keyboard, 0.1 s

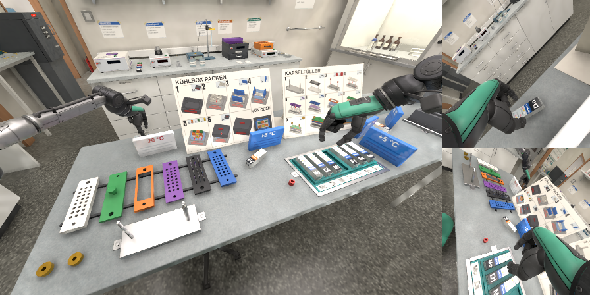R 328 295 372, -1 100 0, -90 -1 44, 17, tips 15 24 124, 15 70 126, 6 43 74, -10 40 66, -21 39 59. L -338 396 574, 1 100 -1, 9 -1 -100, 25, tips 15 -19 125, 15 -75 125, 6 -44 74, -10 -40 66, -21 -39 59. Base. Head 3 36. Camera 1341, 0 66 75, 100 0 0

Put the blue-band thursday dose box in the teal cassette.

R> x1
